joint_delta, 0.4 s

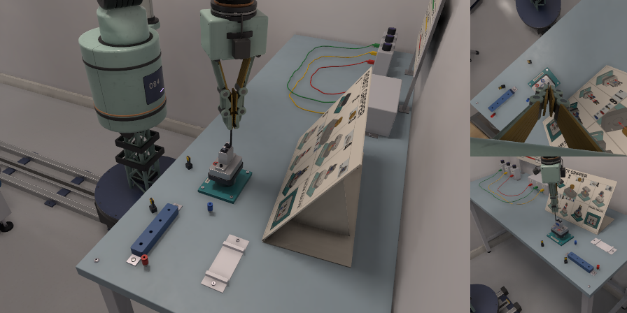R joints 32 32 109 0 38 16, 635 -381 185, 0 -1 -100, 74 67 0, 3. Torso joints 159. Camera 928 -1038 629, -31 73 -61, 91 41 2

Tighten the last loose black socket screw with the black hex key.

R501500500505499116497
